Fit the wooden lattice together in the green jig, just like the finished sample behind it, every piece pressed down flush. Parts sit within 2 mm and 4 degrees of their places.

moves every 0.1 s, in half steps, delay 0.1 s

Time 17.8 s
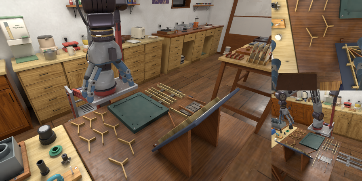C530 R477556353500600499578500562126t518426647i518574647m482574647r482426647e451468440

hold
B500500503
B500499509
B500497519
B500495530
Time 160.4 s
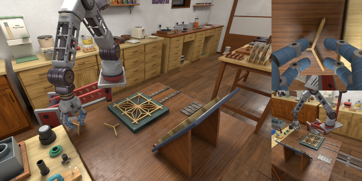C530 R422623386501600499423500436023t519481646i518519646m482519646r482481646e436491449

R501530502t500505500i500495500m500496500r500505500
R500526500m500496500
R500512500t500505500i500495500m500496500r500505500
R500506500t500505500i500495500m500496500r500505500
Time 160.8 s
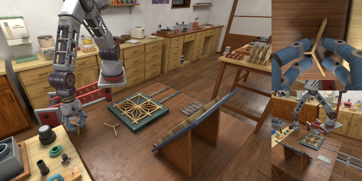C530 R422627386501600499423500436015t519485646i518516646m482515646r482485647e435493446

Rt500505500i500495500m500496500r500505500
R500502500t500505500i500495500m500496500r500505500
Rt500505500i500495500m500496500r500505500
Rt500501500i500499500m500499500r500501500
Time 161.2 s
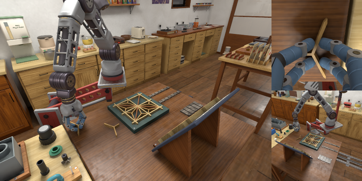C530 R422628387501600499423500436004t519490647i518511647m482511646r482490647e435493446

Rt500505497i500492496m500493497r500508496
R500498500t500510494i500484492m500485493r500515492
R500482500t500514493i500480489m500480490r500519490
R502462501500498500500m500481491
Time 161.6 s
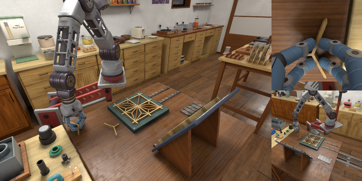C530 R422628387501600499423500436001t519492646i518509646m482510646r482492646e435493446

R515436510500486500500i500481491m500482491
R532422520500470500500
R561444539500446500500
R583480554501426502500
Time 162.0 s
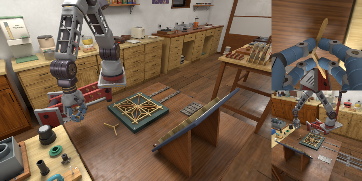C530 R427614390500600499434499425001t519492646i518509646m482509646r482492646e438486454

R596498563501414502500
R597500565500412500500
R595500565500414500500
R597500565501414502500
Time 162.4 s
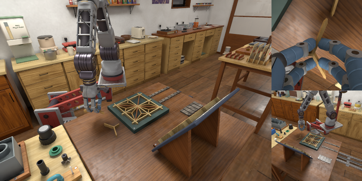C530 R447614403500600498489498401001t519492646i518509646m482509646r482492646e448479463

R596498563501414502500
R596500563501414502500
R594500563502414501500
R596500563502412501500
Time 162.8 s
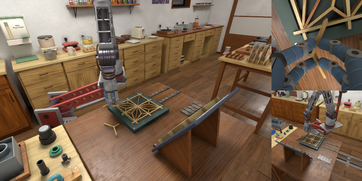C530 R467614416498600498550499413001t519492646i518509646m482509646r482492646e457475471

R596500563503412503500
R594502563501416504500
R586512557502422501500
R573520548502434501500
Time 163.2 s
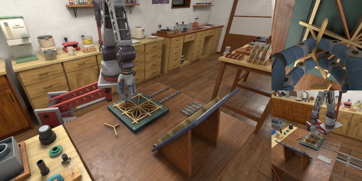C530 R487614429496600497591502459001t519492646i518509646m482509646r482492646e466473478

R553524533502454501500
R531518521502472499500
R515512508502486499500
hold
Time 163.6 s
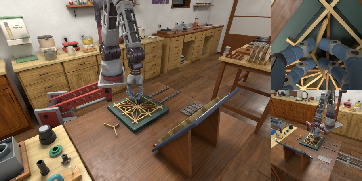C530 R496618436496600497599504489001t519492646i518509646m482509646r482492646e473474479

R502502501
hold
R500500500
hold
hold
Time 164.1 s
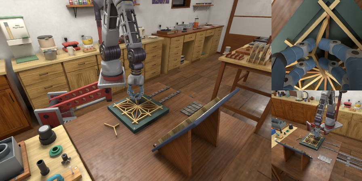C530 R497619436496600497599504489001t519492646i518509646m482509646r482492646e474475478

hold
R500502500
R500508500498500501500
R501510502
R502506506501502504500
R502502506504502505500
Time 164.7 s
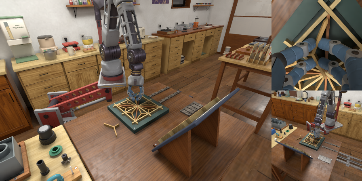C530 R497620436496600496599504489001t519492646i518509646m482509646r482492646e475475478

R502502501507500502500
R502504499508500500500
R501502498504500499500
R501502498501498496500
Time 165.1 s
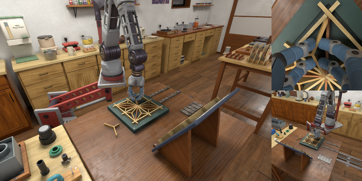C530 R497620437494600501599506489001t519492646i518509646m482509646r482492646e476476476

R498502499499498488500
R496506499498500486500
R496506499
R498508501
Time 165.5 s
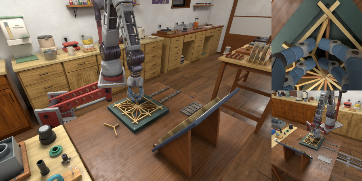C530 R497621436500600500599500489001t519492646i518509646m482509646r482492646e474476476

hold
hold
hold
R500502500t499507497i500488495m500489495r500511495
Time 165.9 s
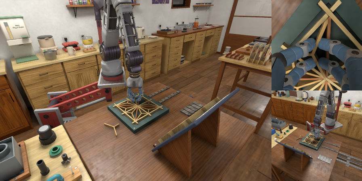C530 R497622436501600500599499489001t519492646i518509646m482509646r482492646e474476475

R500504500t500501499i500498499m500498499r500502499
Rt500499500i500501500m500501500r500499500
hold
Ri500501500m500501500
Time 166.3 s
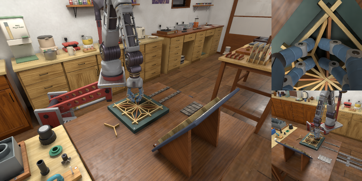C530 R497622436501600500599499489003t519490646i518510646m482510646r482490646e474476474

R500498500t500499500i500502500m500502500r500500499
R500494500t500496500i500505500m500505500r500496500
R500490500t500492500i500508500m500508501r500492500
R498486501i500506500
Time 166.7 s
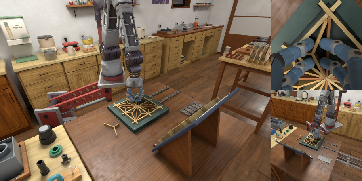C530 R497622436501600500599499489009t519488646i518513646m482513646r482488646e474476475

R494482500501500502500t500496500i500503500m500503500r500496500
R484488500
R476496502
R482506503
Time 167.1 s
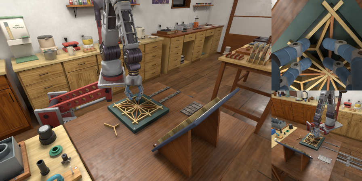C530 R494619437500600500599500489019t519483646i518517646m482517646r482483646e472475477

R494512500
R500514500
R498510501
hold
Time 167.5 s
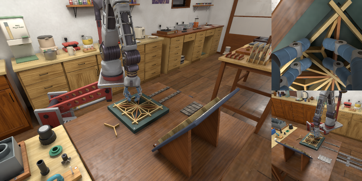C530 R493621437500600500599500489019t519483646i518517646m482517646r482483646e472475476

Ri500500501m500500501r500500501
hold
Rr500499501
Rm500500501r500499501
Rt500498500i500502500m500502501r500497501
R500496500i500503500m500503501
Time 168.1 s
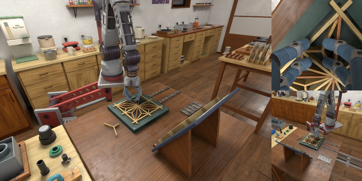C530 R493621437500600500599500489018t519482646i518517647m482517646r482483646e472475476

R499488496500498500500r500496501
R493476481500492500500i500501500m500502500r500498500
R483470459500482500500
R467478426500468500500m500500499r500501499
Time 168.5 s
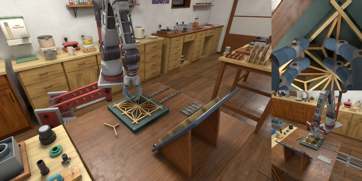C530 R492618435500600500600500492023t519481646i518519647m482519647r482480647e470474477

R455492398500456500500
R447500384500448500500
R447500382498446501500
R447502382498448501500
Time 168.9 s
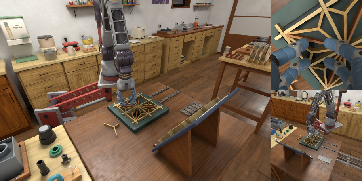C530 R484615416501600501598499521023t519481646i518519647m482519646r482481646e466477469

R448504386499448502500
R452516395499452502500
R459530410498460501500
R472536435498472501500
